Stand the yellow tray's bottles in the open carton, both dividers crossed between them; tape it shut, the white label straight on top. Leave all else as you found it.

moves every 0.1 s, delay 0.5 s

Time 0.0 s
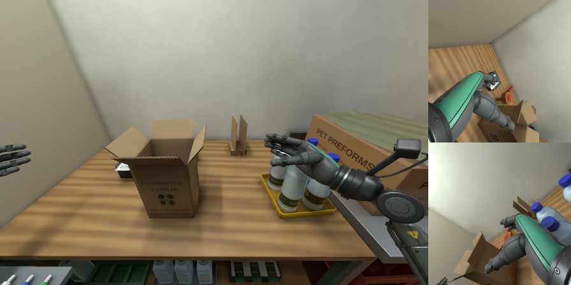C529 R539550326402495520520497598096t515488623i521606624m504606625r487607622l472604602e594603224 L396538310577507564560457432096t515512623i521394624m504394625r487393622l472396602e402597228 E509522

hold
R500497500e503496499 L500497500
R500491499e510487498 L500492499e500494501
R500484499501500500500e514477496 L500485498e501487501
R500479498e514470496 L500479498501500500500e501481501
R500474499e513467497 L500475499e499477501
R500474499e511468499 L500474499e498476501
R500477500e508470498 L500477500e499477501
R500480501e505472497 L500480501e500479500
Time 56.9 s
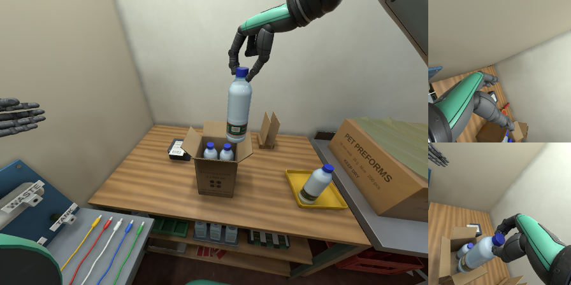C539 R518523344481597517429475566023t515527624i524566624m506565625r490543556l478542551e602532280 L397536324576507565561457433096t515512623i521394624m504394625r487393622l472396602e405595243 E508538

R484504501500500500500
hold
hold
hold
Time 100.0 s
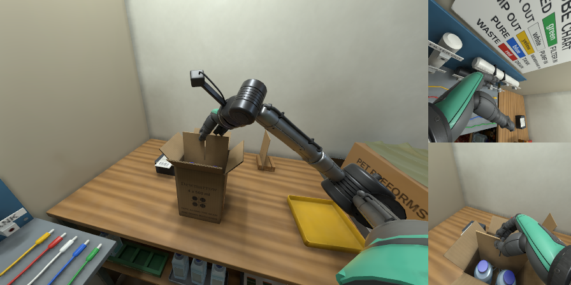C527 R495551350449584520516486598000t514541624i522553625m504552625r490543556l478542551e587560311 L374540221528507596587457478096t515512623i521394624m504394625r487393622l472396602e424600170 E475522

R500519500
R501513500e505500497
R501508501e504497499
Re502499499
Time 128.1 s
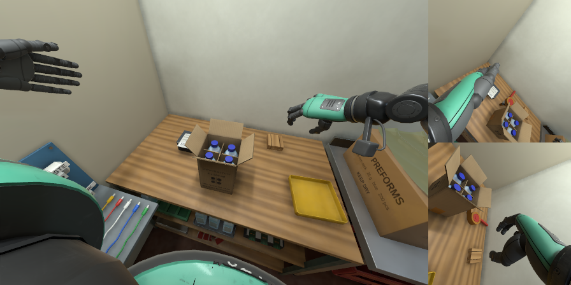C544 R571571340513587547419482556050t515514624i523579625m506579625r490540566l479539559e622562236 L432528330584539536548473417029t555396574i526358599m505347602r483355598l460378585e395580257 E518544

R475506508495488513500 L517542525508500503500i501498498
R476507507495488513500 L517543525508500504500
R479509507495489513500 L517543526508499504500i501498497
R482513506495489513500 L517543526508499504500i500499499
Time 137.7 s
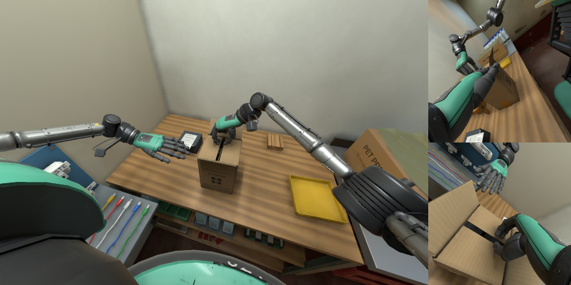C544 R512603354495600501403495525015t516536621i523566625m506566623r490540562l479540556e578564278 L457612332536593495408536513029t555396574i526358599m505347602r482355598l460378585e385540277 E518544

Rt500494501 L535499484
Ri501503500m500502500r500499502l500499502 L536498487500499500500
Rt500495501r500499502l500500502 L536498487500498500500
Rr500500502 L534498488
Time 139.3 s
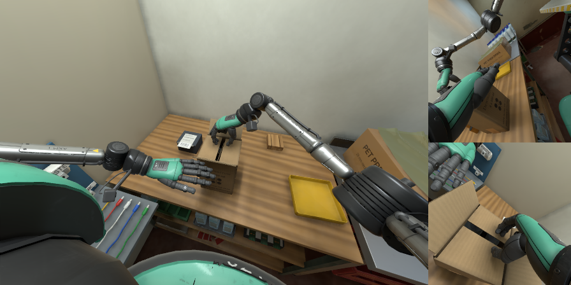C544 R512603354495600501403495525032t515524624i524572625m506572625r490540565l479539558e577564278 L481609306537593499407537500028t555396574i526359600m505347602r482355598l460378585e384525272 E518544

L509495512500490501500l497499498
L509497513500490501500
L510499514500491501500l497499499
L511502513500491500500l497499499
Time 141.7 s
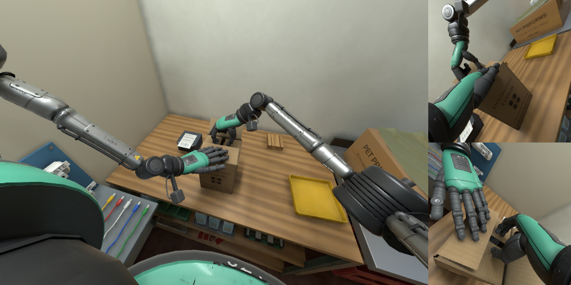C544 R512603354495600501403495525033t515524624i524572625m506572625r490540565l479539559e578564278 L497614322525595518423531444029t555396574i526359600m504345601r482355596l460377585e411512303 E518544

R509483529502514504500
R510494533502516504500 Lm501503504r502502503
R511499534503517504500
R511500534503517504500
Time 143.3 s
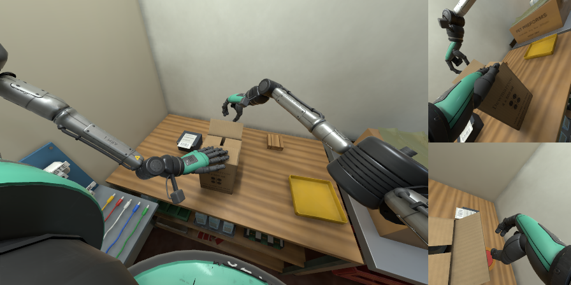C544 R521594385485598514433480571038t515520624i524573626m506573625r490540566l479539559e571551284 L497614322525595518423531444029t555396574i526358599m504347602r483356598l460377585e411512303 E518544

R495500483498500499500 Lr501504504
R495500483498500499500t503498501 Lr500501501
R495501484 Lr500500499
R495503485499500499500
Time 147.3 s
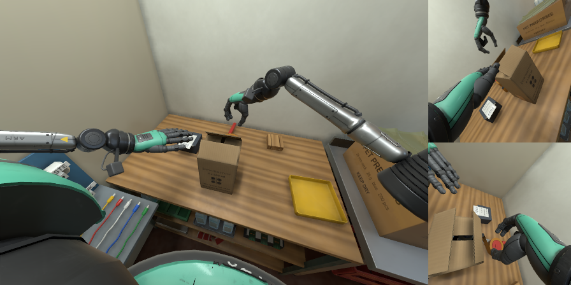C544 R523582364495600504431494572038t515520624i524573626m506573625r490540566l479539559e590550278 L466598329524596517422529444029t555396574i526358599m504347602r483355597l460377585e383513260 E518544

R548477517504505503500
R547477518504505503500
R546477518504505502500
R545477517504505502500
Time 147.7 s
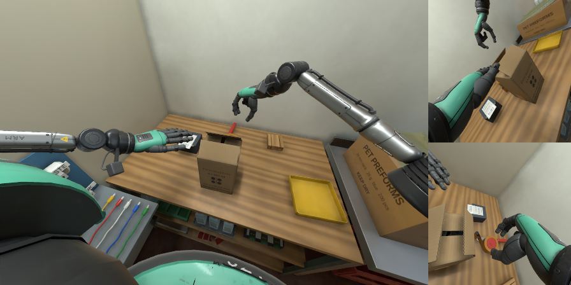C544 R533577368493599507434490574038t515520624i524573626m506573625r490540566l479539559e593550276 L466598329524596517422529444029t555396574i526358599m504347602r483355597l460377585e383513260 E518544

R546477517504505503500
R543479516504505503500
R527487510
R509495503
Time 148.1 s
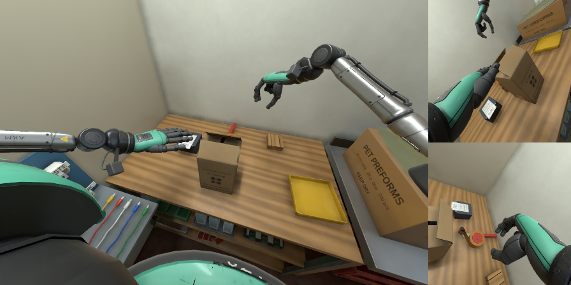C544 R552567376489598514440482578038t515520624i524573626m506573625r490540566l479539559e597547274 L466598329524596517422529444029t555396574i526357598m504347602r483355597l460377585e383513260 E518544

R500499500
hold
B500500501
B499499510
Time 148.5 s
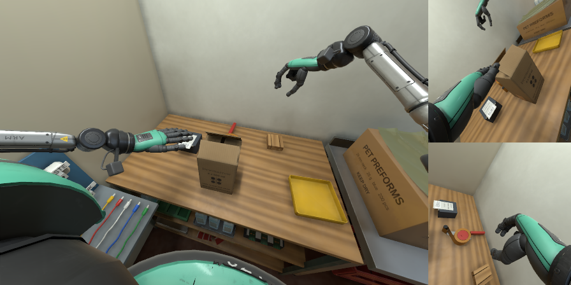C544 R571558383486597520447476581038t515520624i524573626m506573625r490540566l479539559e597541275 L466598329524596517422529444029t555396574i526357598m504347602r483355597l460377585e383513260 E518544

B498496527
B497493545
B496492557
Li501498498 B496491563
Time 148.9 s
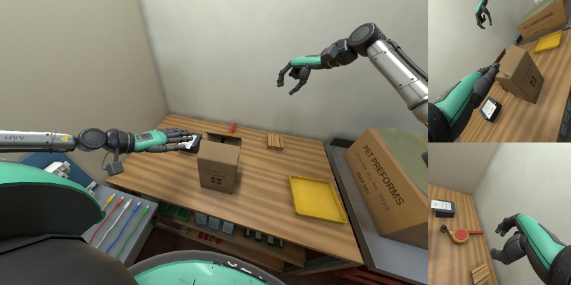C544 R572558383487597520447476581038t515520624i524573626m506573625r490540566l479539559e597540275 L466598329524596517422529444029t555396574i526357598m504347602r483355597l460377585e383513260 E518544

B496491562
Li500498497 B497493553
Li500499499 B498495538
Li500501500 B499497520
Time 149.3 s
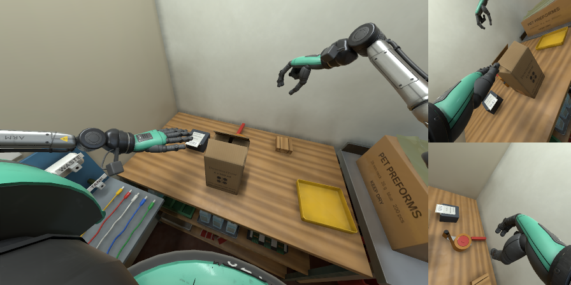C544 R571558383487597520447476581038t515520624i524573626m506573625r490540566l479539559e597540273 L466598329524596517422529444029t555396574i526357598m504347602r483355597l460377585e384513262 E518544

Li500502502
hold
R500500500
hold
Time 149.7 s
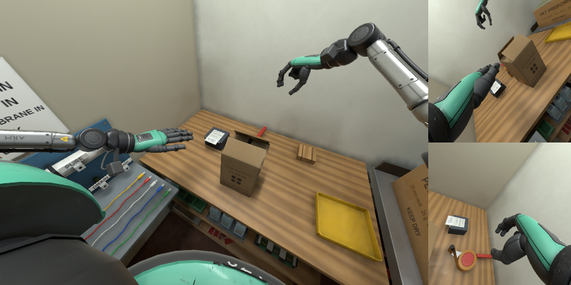C543 R571558383487597520447476581038t515520624i524573626m506573625r490540566l479539559e597540275 L466598329524596517422529444030t555396574i527355596m504347602r483355597l460377585e383513262 E518544

hold
hold
R500503500e498506501 L500503500e501502501
R500508500e497514502 L500508500e501505502
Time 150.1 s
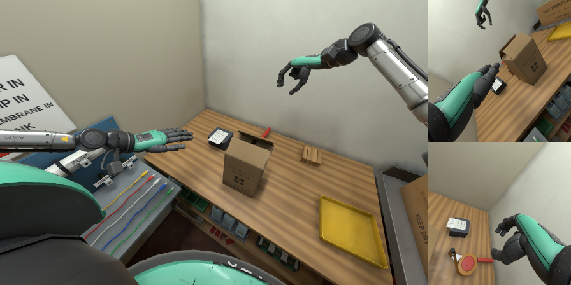C544 R572558383487597520447476581038t515520624i524573626m506573625r490540566l479539559e597540275 L466598329524596517422529444030t555396574i527357597m504347602r483355597l460377585e383513259 E518544

R500515500e497521502 L500514500e502511502
R500519500e498525502 L500518500e502516501
R500523500e498529502 L500523500e501520502
R500524500e498529502 L500524500e501521503
R500522500e499525502 L500522500e501520502
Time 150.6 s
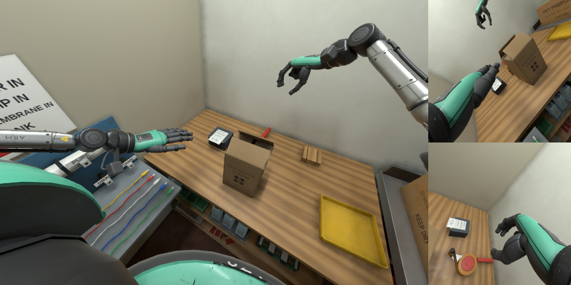C544 R571558383487597520447476581038t515520624i524573626m506573625r490540566l479539559e596540276 L465598329524596517422529444030t555396574i527357597m504347602r483355597l460377585e383512260 E518544

R500520500e500524502 L500520500e501519501
R500519500e500524502 L501519500e501519500
R500519500e500524503 L500518500e501518500
R500518500e500523503 L500517500e501517499
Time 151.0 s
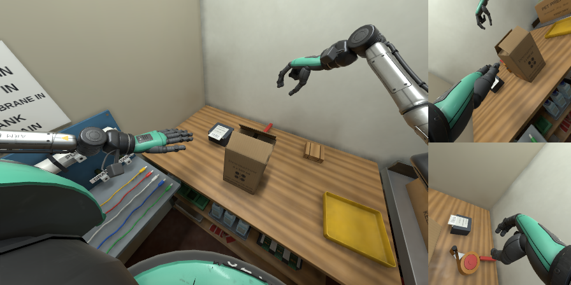C544 R571559382487597520447476581038t515520624i524573626m506573625r490540566l479539559e595543275 L465599328524596517422529444030t555396574i527357597m504347602r483355597l460377585e383511260 E518544

R500518500499500500500e501522503 L500517500e501517499
R500520500e502525503 L500521499499500500500e501520500
R500522500e502528503 L500523499e501521500
R501523500e502529502 L500522500e501522500
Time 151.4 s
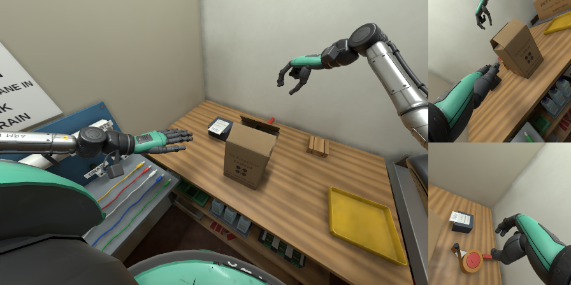C545 R571560381487597520447476581038t515520624i524573626m506573625r490540566l479539559e595545275 L465600327524596517422529444030t555396574i527357597m504347602r483355597l460377585e383511260 E518544

R501521500e502527502 L500520500e501520500
R500519500e502525502 L500519500e501519500
R500518500e503524503 L500519500e502518500
R500521500e503528503 L500521500e502520500
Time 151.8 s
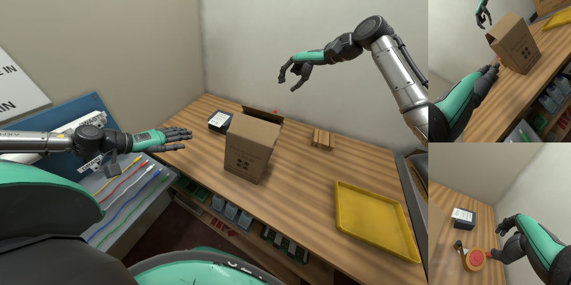C546 R570559379487597519447477581038t515520624i524573626m506573625r490540566l479539559e594546274 L464599324524596516422529444030t555396574i527357597m504347602r483355597l460377585e383509258 E518544

R500523500e503530503 L500522500e502522499
R500523500e503530503 L500522500e501522499
R500520500e503528503 L500521500e502520499
R500520500e503528504 L500524500499500501500e502521502
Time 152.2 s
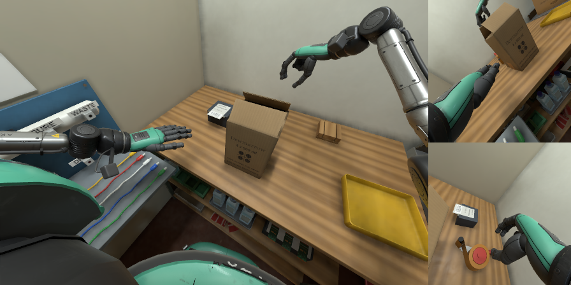C547 R569559377487597519447477581038t515520624i524573626m506573625r490540566l479539559e594548272 L464598322524596516422529444030t555396574i527357597m504347602r483355597l460377585e383508255 E518544

R500521500e503529504 L500527501498500501500e503522506
R500521500e503530504 L500530501497500501500e503522509
R499518500e503529505 L500529501e503520508
R499514499e503527506 L501524501498500501500e504518505
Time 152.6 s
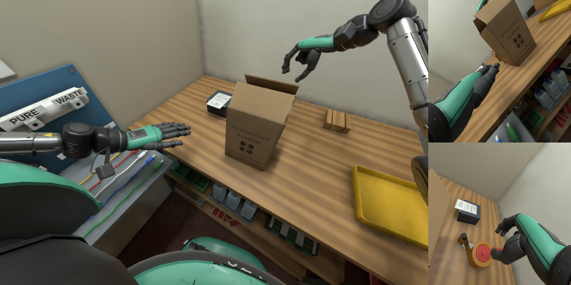C549 R569558374487597519447477581038t515520624i524573626m506573625r490540566l479539559e595551270 L462597319524596516422529444030t555396574i527357597m504347602r483355597l460377585e382508251 E518544

R500508499e502520505 L500516500e504512503
R500502499501500500500e500510503 L500508500499500500500e502506502
R499498499e499502500 Le499502502
R499500498e499501499
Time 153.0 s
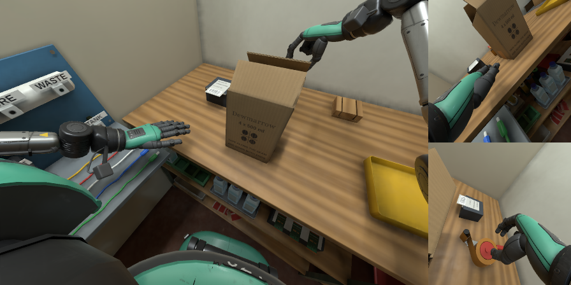C551 R567555369487597519447476581038t515520624i524573626m506573625r490540566l479539559e594551268 L461597315523596514422526443030t555396574i527357597m504347602r483355597l460377585e382505249 E518544

R500502499
L500501500
hold
E494490
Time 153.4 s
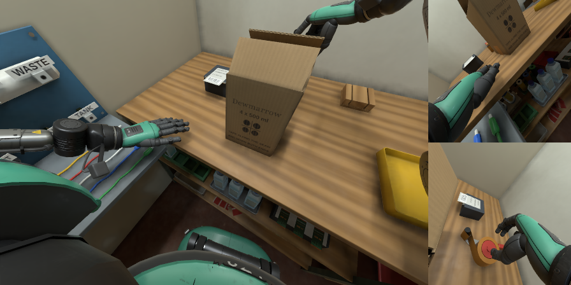C553 R566551366487597520447476581038t515520624i524573626m506573625r490540566l479539559e594552267 L460596312522597512422525443029t555396574i527357597m504347602r483355597l460377585e383503247 E518544

E479465
E461432
E447407
E443399
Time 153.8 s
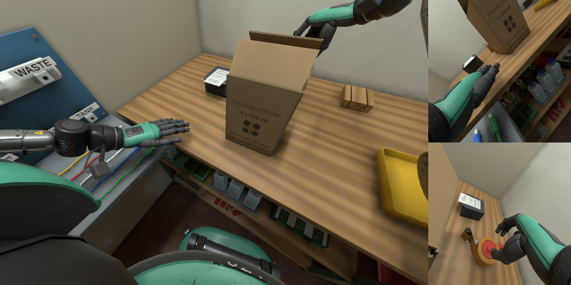C553 R566551366487597520447476581038t515520624i524573626m506573625r490540566l479539559e594553267 L460596312522597512422525443029t555396574i527357597m504347602r483355597l460377585e383503247 E518544

E451414
E469445
hold
hold
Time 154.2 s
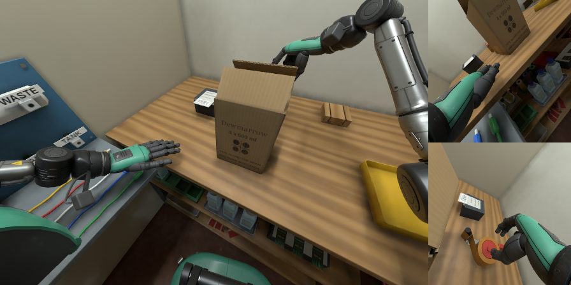C544 R552554369485597519439476576038t515520624i524573626m506573625r490540566l479539559e590556273 L452600305521597514428525435029t555396574i527357597m504347602r483355597l460377585e381507234 E513535

hold
hold
hold
hold
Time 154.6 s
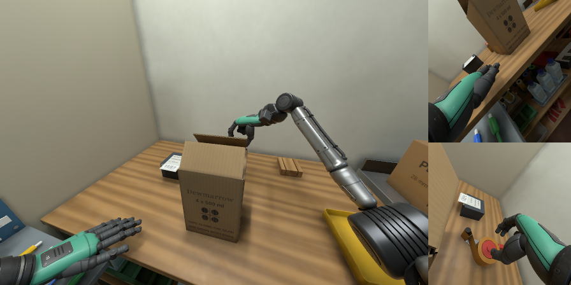C525 R524562373481597515426476562038t515520624i524573626m506573625r490540566l479539559e579564287 L438607291518597518442525423029t555396574i527357597m504347602r483355597l460377585e382514208 E501515

Ri500501500
Rt500492501i500511499m500505500r500500502l500500501
Rt500474500i499525497m500515499r499502516l501497507
Rt500458493i498543489m499541492r496526542l499508532
Rt499456485i497545482m498547486r495567544l494543544
Rt500470485r497581524l488581522
Rt499484488i499515491r500560500l489576494
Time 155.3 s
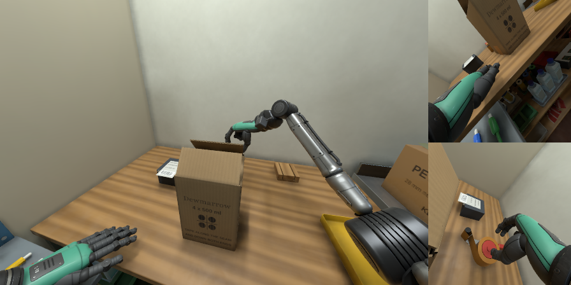C523 R522563374481597515425476562038t515520624i524574626m506574625r490540566l479539559e579564287 L437608291518597518442525422029t555396574i527357597m504347602r483355597l460377585e382515206 E501514

Rt501493493i500505497m499509494r502526492l495545478
Rt501496496r501513492l501514486
R500503502t501503503i500497503m500497503r501501502l504498502
R500516509i500495504m500495504r500499503
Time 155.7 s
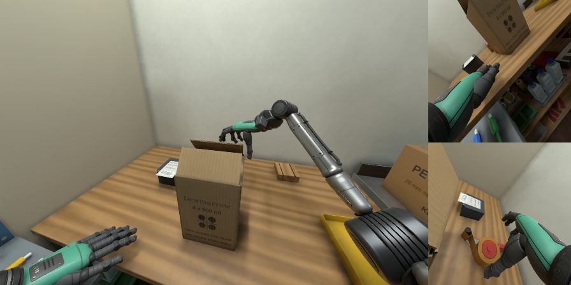C523 R522563374481597515425476562096t514475617i522621613m505617616r486582615l476561602e579564287 L437608291518597518442525422029t555396574i527357597m504347602r483355597l460377585e382515206 E501514

R500529516t500505505i500494505
R500535520t500505504i500494505m500496504r500496502
R500535520m500497503
R499535519500499500500i500497502
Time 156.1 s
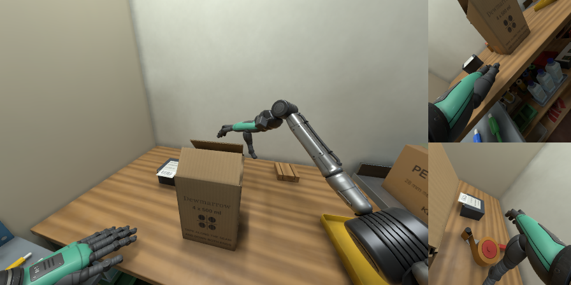C523 R522563374481597515425476562096t515464607i521630607m504630609r487627607l469622587e579564287 L437608291518597518442525422029t555396574i527357597m504347602r483355597l460377585e382515206 E501514

R500532517t500501500i500497501m500499500
R500519511t500507504i500494503m500497501
Rt500499499i500500501m500499500
Rt500499499i500502499m500501500
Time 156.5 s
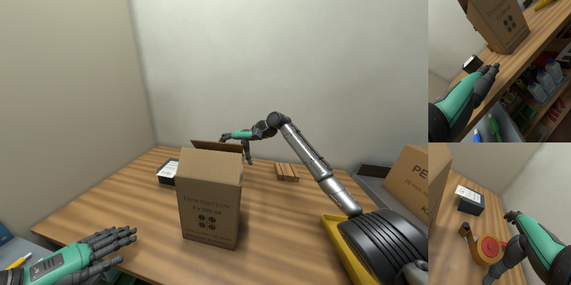C523 R522575380481597515425476562096t515470613i521623613m504623615r487623611l471618592e576566287 L437608291518597518442525422029t555396574i527357597m504347602r483355597l460377585e382515206 E501514

hold
Rm500501500
hold
R498508502
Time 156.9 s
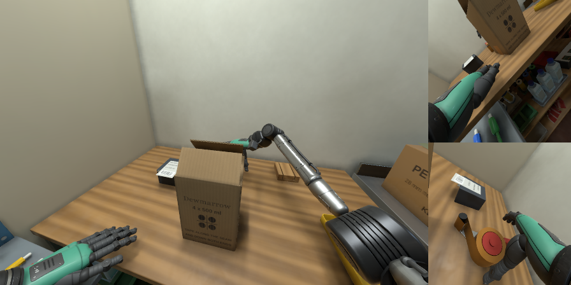C523 R522585386481597514424476561096t515475616i521618616m504620616r487622611l472618592e571565288 L437608291518597518442525422029t555396574i527357597m504347602r483355597l460377585e382515206 E501514

R496521504500501500500
R494530505500502500500
R494532505
R495528505501501500500
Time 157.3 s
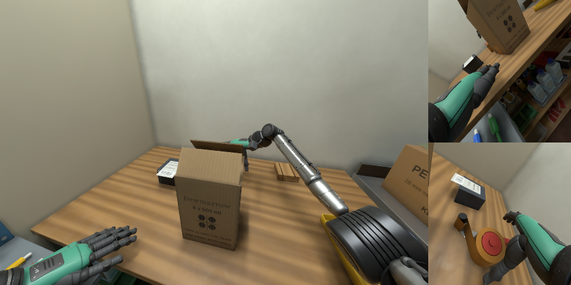C523 R522585386481597515424476561096t515473614i521621614m504622616r487622611l472618592e571566289 L437608291518597518442525422029t555396574i527357597m504347602r483355597l460377585e382515206 E501514

R496521504
R497513502
hold
hold
